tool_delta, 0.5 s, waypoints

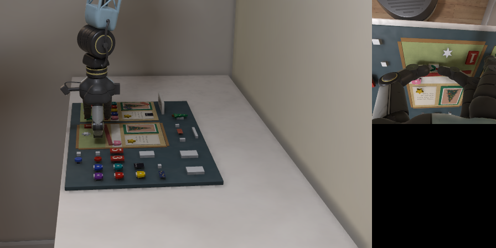R -241 659 1705, -1 100 6, -14 -6 99, 16, tips 0 -22 158, 30 118 162, 0 18 160, -30 117 164. Camera 1542, 1 34 94, 100 -3 0

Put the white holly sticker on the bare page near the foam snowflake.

R500500509500500500497t500501499i500499500m500498499r500504496
